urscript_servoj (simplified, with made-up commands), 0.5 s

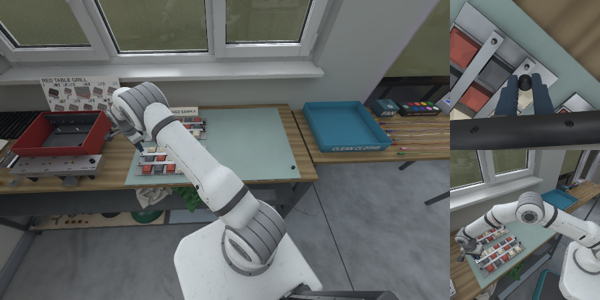R joints -21 60 69 0 51 -90, 692 240 79, -1 0 -100, 94 35 0, 16. Torso joints 549. Base. Head -27 52. Camera -9 116 793, 55 -28 -79, -46 -89 0
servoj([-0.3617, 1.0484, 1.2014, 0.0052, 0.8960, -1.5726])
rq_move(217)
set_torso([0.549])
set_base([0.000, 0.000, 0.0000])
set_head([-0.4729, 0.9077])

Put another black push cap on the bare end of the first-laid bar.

servoj([-0.3680, 1.0677, 1.1815, 0.0082, 0.8948, -1.5591])
rq_move(234)
set_base([0.000, 0.000, 0.0002])
